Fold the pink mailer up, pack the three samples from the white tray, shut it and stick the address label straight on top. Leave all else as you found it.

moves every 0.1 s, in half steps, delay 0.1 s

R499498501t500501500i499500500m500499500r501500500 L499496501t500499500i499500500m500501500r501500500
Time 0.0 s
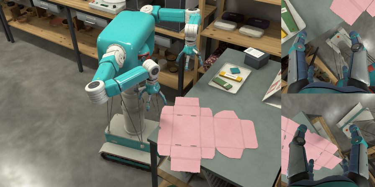C540 R502765548499600499535501594126t500427623i572500623m500572623r428500623e438721517 L560755620500600500466500406126t500573623i573500623m500427623r427500623e571716690

R499472501t500505500i495500500m500495500r505500500 L499474501t500495500i495500500m500505500r505500500
R500434500 L500436500i495500500m500505500r505500500e490436501
R499410499t500504500i496500500m500496500r504500500e504448507 L499434501t500495500i495500500m500505500r505500500e489430503
R497404500t500503500i496500500m500496500r504500500e504440510 L497464500t500496500i496500500m500504500r504500500e493466501
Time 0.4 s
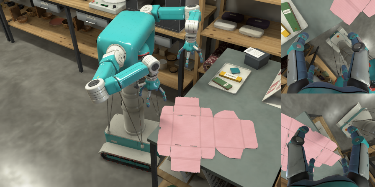C540 R502754548499600499534501594121t500433623i567500624m500567624r433500624e438715518 L560745620500600500466500406121t500567623i567500623m500433623r433500623e569706690

R499428501t500503500i496500500m500496500r504500500e504460507 Li496500500m500504500r504500500
R500468500t500503500i496500500m500496500r504500500e503484503 Lt500498500i496500500m500504500r504500500
Rt500503500i496500500m500496500r504500500 Lt500497500i496500500m500504500r504500500
Rt500503500i496500500m500496500r504500500 Li496500500m500504500r504500500
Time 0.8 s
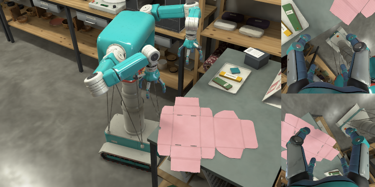C540 R502745548499600500535501594112t500436623i562500624m500562624r438500624e439710519 L560745620499600500466500406112t500564623i562500623m500438623r438500624e569706690

R499498501t500503500 Lt500497500i496500500m500504500r504500500
Rt500503500i496500500m500496500r504500500 Lt500497500i496500500m500504500r504500500
Rt500503500 Lt500497500i496500500m500504500r504500500
R499496501t500503500i496500500m500496500r504500500 L499496501t500497500i496500500m500504500r504500500
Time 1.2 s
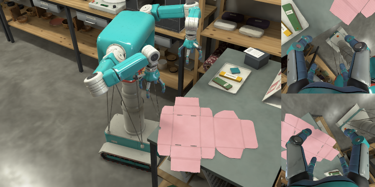C540 R502745548499600500535501594105t500440624i559500624m500559624r441500624e439710519 L560745620499600500466500406105t500560623i558500623m500442623r442500623e569706690

Rt500503500i496500500m500496500r504500500 Lt500497500i496500500m500504500r504500500
R499496501t500503500 L499496501t500497500i496500500m500504500r504500500
Rt500503500i496500500m500496500r504500500 Lt500496500i496500500m500504500r504500500
Rt500503500i496500500m500496500r504500500 Lt500496500i496500500m500504500r504500500
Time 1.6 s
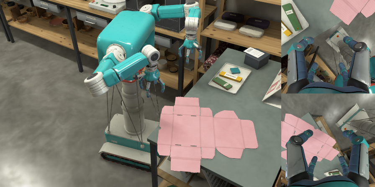C540 R502745548499600500535501594097t500444624i555500624m500555624r445500624e439710519 L560745620499600500466500406097t500556623i554500623m500446623r446500623e569706690

Rt500503500i496500500m500496500r504500500 Lt500496500i496500500m500504500r504500500
Rt500504500i496500500m500496500r504500500 Lt500497500i495500500m500505500r505500500
Ri496500500m500496500r504500500 Lt500497500i495500500m500505500r505500500
Rt500503500i496500500m500496500r504500500 Lt500497500i495500500m500505500r505500500
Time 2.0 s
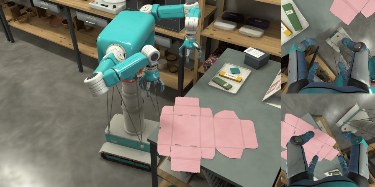C540 R502745548499600500534501594088t500448623i550500623m500550623r450500623e439710519 L560745620499600500466500406086t500551623i548500623m500452623r452500623e569706690

Rt500503500i496500500m500496500r504500500 Lt500496500i495500500m500505500r505500500
Rt500504500i496500500m500496500r504500500 Lt500496500i495500500m500505500r505500500
Ri495500500m500495500r505500500 Li495500500m500505500r505500500
Rt500503500i495500500m500495500r505500500 Lt500496500i495500500m500505500r505500500
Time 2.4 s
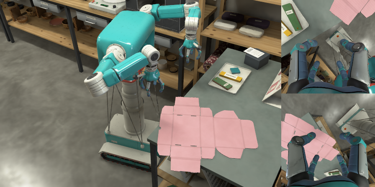C540 R502745548499600499535501594080t500452623i546500623m500546623r454500623e439710519 L560745620499600500466500406077t500547623i543500623m500457623r457500623e569706690

Rt500503500i495500500m500495500r505500500 Lt500496500i495500500m500505500r505500500
Rt500504500i495500500m500495500r505500500 Lt500495500i495500500m500505500r505500500
Rt500504500i495500500m500495500r505500500 Lt500495500i495500500m500505500r505500500
Rt500505500i495500500m500495500r505500500 Lt500495500i495500500m500505500r505500500
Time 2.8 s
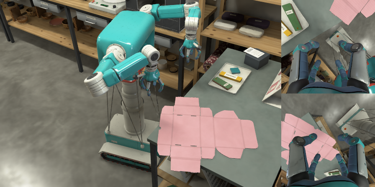C540 R502745548499600499535501594071t500456623i540500624m500540624r460500624e439710519 L560745620499600500466500406067t500543623i538500623m500462623r462500623e569706690

Rt500505500i495500500m500495500r505500500 Lt500495500i495500500m500505500r505500500
Rt500505500i494500500m500494500r506500500 Lt500495500i495500500m500505500r506500500
Rt500505500i494500500m500494500r506500500 Lt500494500i494500500m500506500r506500500
Rt500505500i494500500m500494500r506500500 Lt500494500i494500500m500506500r506500500
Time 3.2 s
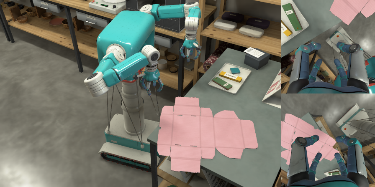C540 R502745548499600499535501594059t500461624i534500624m500534624r466500624e439710519 L560745620499600500466500406055t500536623i532500623m500468623r468500623e569706690

Rt500506500i494500500m500494500r506500500 Lt500494500i494500500m500506500r506500500
Rt500506500i494500500m500494500r506500500 Lt500494500i494500500m500506500r506500500
Rt500506500i494500500m500494500r506500500 Lt500494500i494500500m500506500r506500500
Rt500506500i494500500m500494500r506500500 Lt500494500i494500500m500506500r506500500
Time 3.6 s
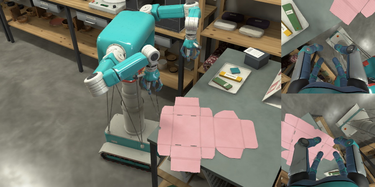C540 R502745548499600499535501594045t500468624i527500624m500527624r473500624e439710519 L560745620499600500466500406041t500529623i525500623m500475623r475500623e569706690

Rt500506500i494500500m500494500r506500500 Lt500494500i494500500m500506500r506500500 B499500500
Rt500506500i494500500m500494500r506500500 Lt500494500i494500500m500506500r506500500 B494500500
Rt500506500i494500500m500494500r506500500 Lt500494500i494500500m500506500r506500500 B484500500
Rt500506499i494500499m500494499r506500499 Lt500494500i494500500m500506500r506500500 B473500500
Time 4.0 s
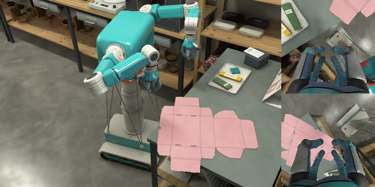C540 R500745549499600500534501594031t500476624i521500624m500521624r479500624e438710519 L558745621499600500466500406027t500522623i519500624m500481624r481500624e568706690

Rt500506499i494500499m500494499r506500499 Lt500494500i494500500m500506500r506500500 B463500500
Rt500505500i494500500m500494500r506500500 Lt500494499i494500499m500506499r506500499 B454500500
Rt500504500i495500500m500495500r505500500 Lt500494499i494500499m500506499r506500499 B446500499
Rt500504500i495500500m500495500r505500500 Lt500495500i494500500m500506500r506500500 B441500499
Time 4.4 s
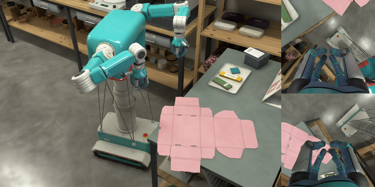C540 R484745555499600500535501594018t500483623i514500623m500514623r486500623e423710524 L541745627499600500466500406013t500514623i512500623m500488623r488500623e553706696

R496496501t500505500i494500500m500494500r506500500 Lt500496500i495500500m500505500r505500500 B436500499
Rt500505500i494500500m500494500r506500500 Lt500496500i495500500m500505500r505500500 B434500499
Rt500505500i494500500m500494500r506500500 Lt500495500i494500499m500506499r506500499 B433500499
Rt500505500i494500499m500494499r506500499 Lt500495500r505500499 B435500499
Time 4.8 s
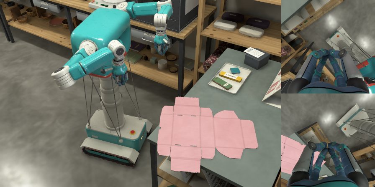C540 R454744566499600500535501594006t500489623i508500624m500508624r492500624e391710536 L512744638499600500466500406004t500509623i508500624m500492625r493500624e521706707

Rt500505500m500494499 Lt500494500i495500499 B438500499
Rt500505500i495500499r505500499 Lt500496498i493500497m500507497r507500497 B445500498
Rt500506500 Lt500494496i490500495m500510495r510500495 B452500498
Rt500504498i493500497m500492496r507500497 Lt500494496m500511495 B460500499
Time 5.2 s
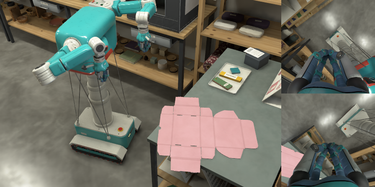C540 R433744574500600499535501594002t500492624i507500625m500508625r493500625e373710543 L491744645500600500466500406002t500508625i507500625m500492625r493500625e503706714

Rt500506497i490500495m500489495r510500495 Lt500494497m500510495 B469500499
Ri491500495m500490495r509500495 B481500499
Rt500506497i490500495m500490495r510500495 B492500498
B499500494
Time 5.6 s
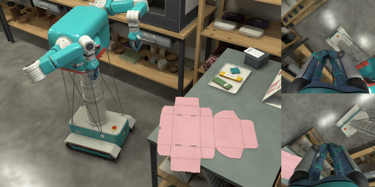C540 R422744578500600499535501594001t500492624i506500625m500507625r494500625e360710548 L480744649500600500465500406001t500507624i506500625m500493625r494500625e491706719

Rt500506497i491500495r509500495 B502500486
Li491500495m500509495r509500495 B504500476
B506499467
R499498499m500491495 L499498499t500495497r508500495 B507498458
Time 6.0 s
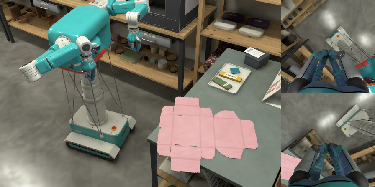C540 R416744576499600499541501591001t500492624i506500625m500507625r494500625e351710550 L478744643500600500459500409001t500507624i506500625m500493625r494500625e493706712

Ri492500495r508500495 Li492500495 B508497450
B509496443
R497498500 L497496500r508500496 B510493440
Rt500505497 Li492500496 B510492437
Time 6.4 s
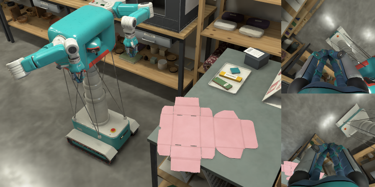C540 R398744572499600500557501582001t500493624i507500624m500507625r493500624e329709560 L472744627499600500443500418001t500507624i507500624m500493625r493500624e499706691

L499498499m500508495 B511490436
Rm500492495 B511487436
Ri492500496r508500496 Li492500496 B511485433
Lm500508496 B511482437
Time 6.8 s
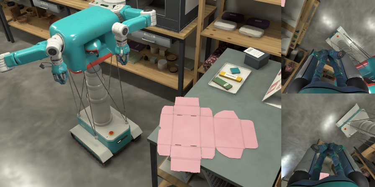C540 R377744572499600500573501568001t500493624i506500624m500507625r493500624e310709572 L461744609499600500427500432001t500507624i507500624m500493624r493500624e501706671

Lr507500496 B512479441
Ri493500496 B512477445
Rr507500496 Li493500496 B512475448
Rm500492496 Lt500496497m500508496 B513472453
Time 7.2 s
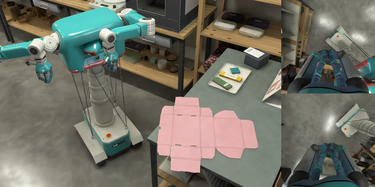C540 R355745577499600500587501549001t500493624i507500624m500507624r493500624e290709593 L446745594500600501413500451001t500507624i507500624m500493624r493500624e499706644

B513470461
B512469466
B511467475
Rm500493496 B510466485
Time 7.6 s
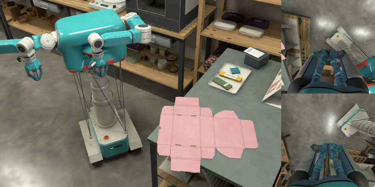C540 R338744584499600500595501532001t500493624i507500624m500507624r493500624e276709615 L431744583500600500405500468002t500508623i507500624m500493624r494500624e491706619

Lm500507496 B507464495
Rt500504497 B505464504
R501496501 B503463507
L501496504r506500496
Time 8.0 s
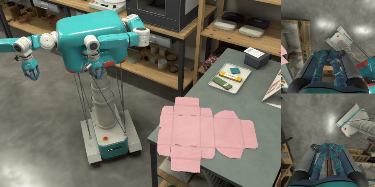C540 R337745584499600500596501529001t500492624i507500624m500507624r493500624e275709617 L429744581500600501404500471002t500508623i506500624m500493624r494500624e490706615

Ri494500496r506500496 Li494500496
hold
hold
hold
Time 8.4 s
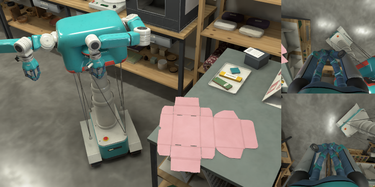C540 R338744583499600500595501530001t500492623i507500624m500507624r493500624e276710614 L430744581500600500405500469002t500508623i507500623m500493624r493500623e491706617

hold
B503500503
B510500511
Rm500494496 Lt500496498m500506496 B521501520
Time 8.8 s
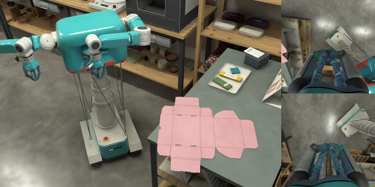C540 R339744581499600500595501532001t500492623i507500623m500507624r493500623e277710613 L432744581500600500405500468001t500508623i507500623m500493624r493500623e492706617

L502500496 B532501536
R503500494 B542503560
L507500499i494500497r506500497 B550505572
R503498497i494500497r506500497 B556507578
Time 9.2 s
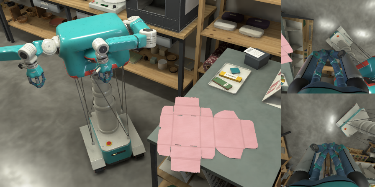C540 R357744557499600500591501542002t500492623i507500623m500508623r493500623e291710581 L449744567500600500409500458002t500508623i507500623m500492623r493500623e505706610

L501498499 B562509577
R503498500 B567512573
Rt500504498 Lm500506497 B569513568
L501498501r505500497 B569514557
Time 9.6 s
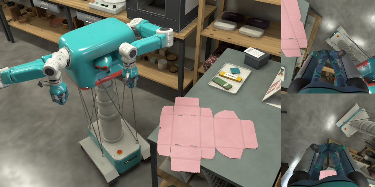C540 R394745525499600500579501562002t500492623i507500623m500508623r493500623e319710540 L481744556500600500422500438002t500508623i507500623m500492623r493500623e523706610

Ri495500497r505500497 B565515546
R497496503 B559516540
Lt500497498 B552518534
Rm500494497 Li495500497 B545519527
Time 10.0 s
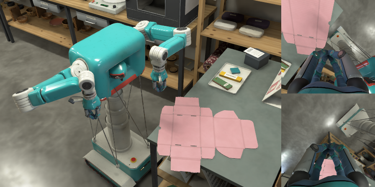C540 R441744497499600500563501578001t500492623i507500623m500507623r493500623e372710489 L519744547499600500437500422002t500508623i507500623m500492623r493500623e550706610

B535520517
R496496504 L494496503 B524521505
R491496505 B513522493
Lt500502500i502500500m500497500r497500500
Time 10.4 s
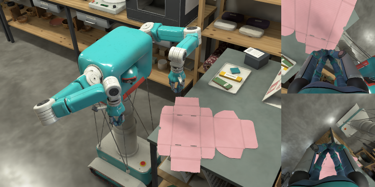C540 R461745489499600500556501583001t500492623i507500623m500507623r493500623e392710476 L535745545499600500444500417002t500508623i507500623m500492623r493500623e560706610

Lt500499500i501500500m500501500r499500500
R494496503 Li499500500m500501500r501500500
Ri495500497 Li499500500m500501500
Rr505500497 Lt500497500i498500500m500502500
